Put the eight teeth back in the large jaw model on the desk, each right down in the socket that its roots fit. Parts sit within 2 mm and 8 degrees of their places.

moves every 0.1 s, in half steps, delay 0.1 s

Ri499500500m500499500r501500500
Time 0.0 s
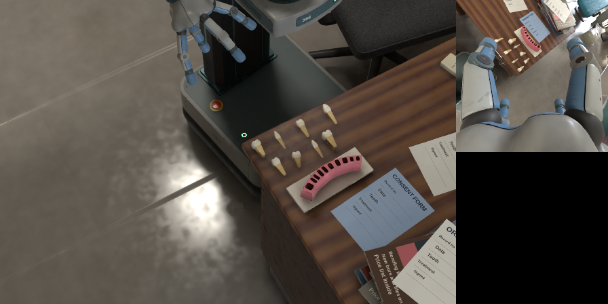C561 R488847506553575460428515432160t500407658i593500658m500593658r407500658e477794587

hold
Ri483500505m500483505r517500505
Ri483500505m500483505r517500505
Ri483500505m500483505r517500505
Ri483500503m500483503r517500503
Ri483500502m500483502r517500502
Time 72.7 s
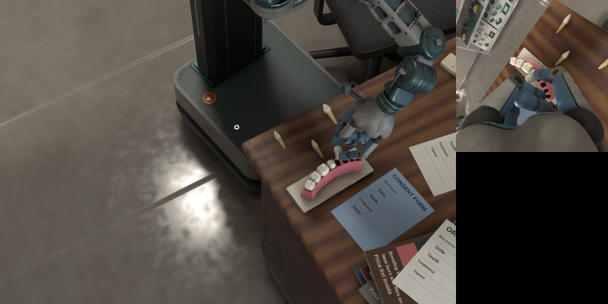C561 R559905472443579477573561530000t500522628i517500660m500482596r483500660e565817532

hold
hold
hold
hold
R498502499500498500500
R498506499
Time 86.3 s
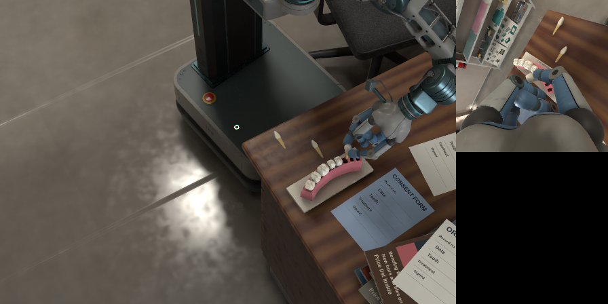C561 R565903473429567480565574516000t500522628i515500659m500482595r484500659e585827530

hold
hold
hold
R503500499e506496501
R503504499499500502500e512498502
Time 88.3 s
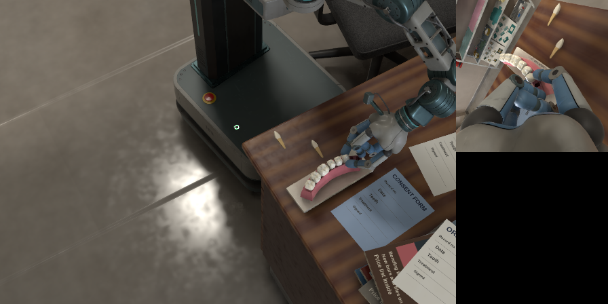C561 R565916473428567480564575516000t500522628i516500659m500482595r484500659e589832529

Ri507500500r493500500
hold
Ri507500500r493500500
hold
Ri501500500r499500500
Ri499500499r501500499
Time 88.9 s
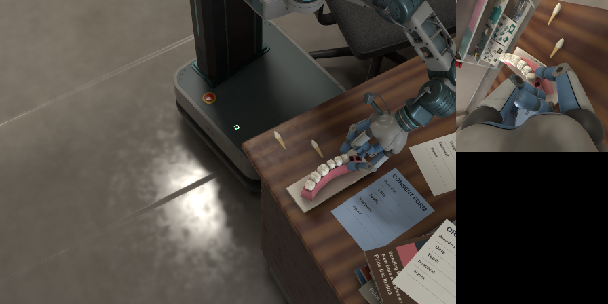C561 R565916473428567480565575516000t500522628i522500658m500482595r478500658e589832529

Ri499500499
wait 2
R494482499
R486464501498500499500
R477466505487502495500
R470480513476502494500
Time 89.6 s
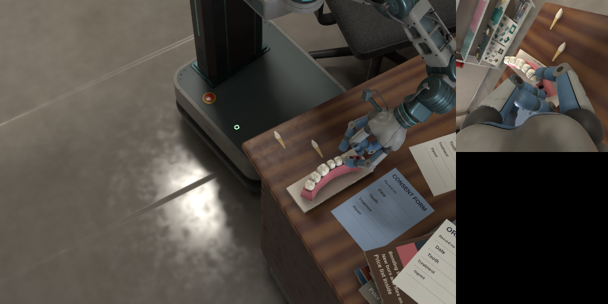C561 R562910474429567477566574513000t500522628i522500658m500482595r478500658e585826530

R468490517469504490500
R469494519465506485500
R469496519467506482500e457454524
R472496519467504482500e458464527
R472498519468504480500e465464527
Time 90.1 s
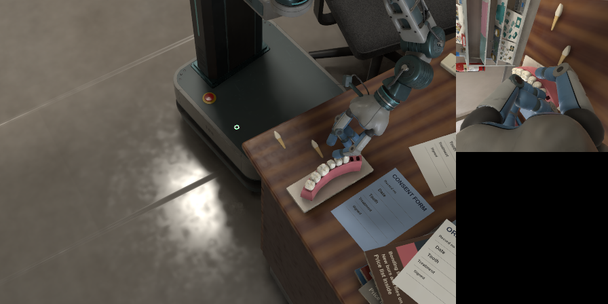C561 R554909478436566460575566489000t500522628i522500658m500482595r478500658e575813537

R473500517469504478500e469468524
R473500517470506475500
R473500517471506473500
R475502516471504473500
R477502517474504472500
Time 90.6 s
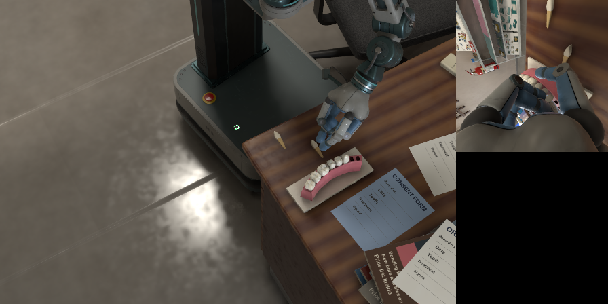C561 R548909482449565443586541470000t500522628i522500658m500482595r478500658e568806543

R475502516475504470500
R474502515478504470500e466488520
R476502514479504468500e455496524
R474502515480504466500e450500525
R474504515482504465500e445498525
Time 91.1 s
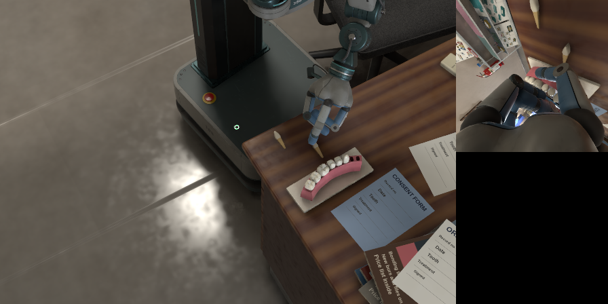C561 R541909485466564431592508462000t500522628i522500658m500482595r478500658e558804549

R475504516485504465500
R475504516488502464500
R476504514489502462500
R476506514491504463500
R476506514492504461500
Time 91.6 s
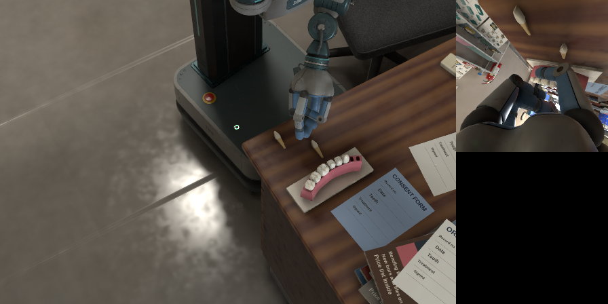C561 R535911490487564424586470460000t500522628i522500658m500482595r478500658e549804553

R476508514494502460500e400506537
R474508515496502461500e374504543
R473504517497502460500e395502534
R478506515500500462500e425496512
R479510514503500461500e435496503
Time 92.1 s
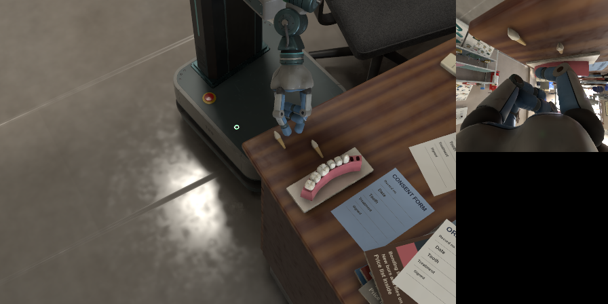C561 R530913493505563422571443459000t500522628i522500658m500482595r478500658e526805560

R474512515506502460500e432494495
R473514517508502461500e422496485
R474514513509500462500e418492471
R474518513511500463500e411494454
R479520514513500464500
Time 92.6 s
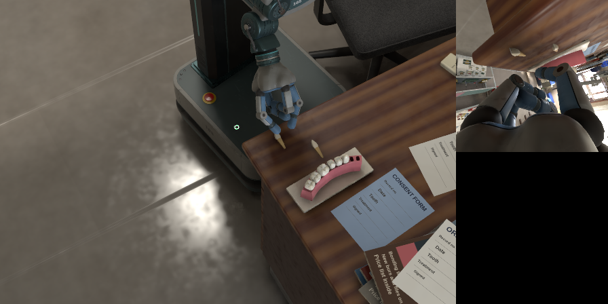C561 R524917498525563426547426453000t500522628i522500658m500482595r478500658e507805556

R482516513511502467500
R489516508511500472500
R494514506506498481500
R497514505502496488500
R500514500
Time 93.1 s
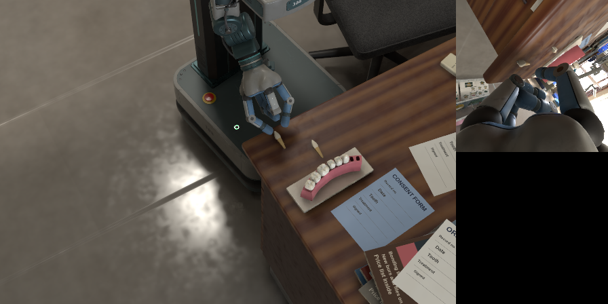C561 R520921500537561430530421447000t500522628i522500658m500482595r478500658e488811549

hold
hold
hold
R502508501503500499500
R501514503
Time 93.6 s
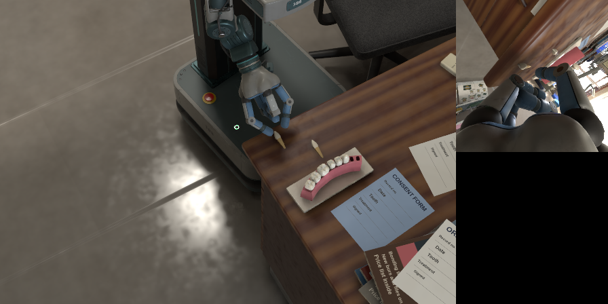C561 R520923500538561431530421446000t500522628i522500658m500482595r478500658e486813549

R499522502
R498524504502500501500
R501524503
R502520501
R500514500
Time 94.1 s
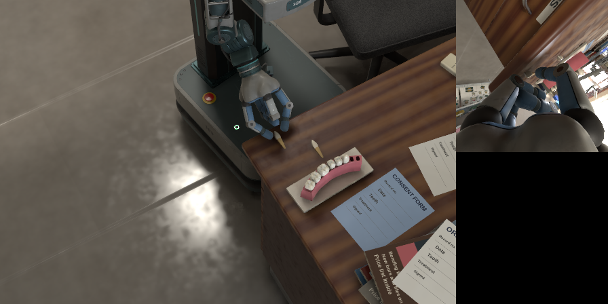C561 R520928501538562432530422445000t500522628i522500658m500482595r478500658e486818546

R500508500
R500506500
R500502500
hold
hold
hold
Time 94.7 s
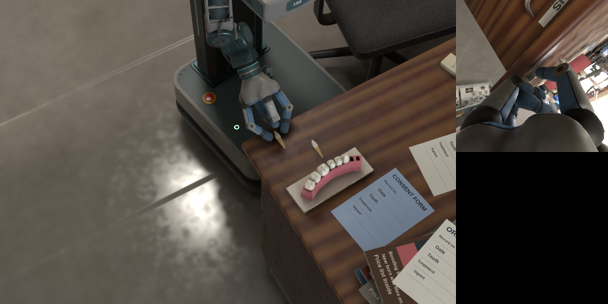C561 R520930501538562432530422445000t500522628i522500658m500482595r479500658e486819545

Ri493500501r507500501
hold
Ri493500500r507500500
Ri494500499r508500499
Rr508500498
Rr505500498
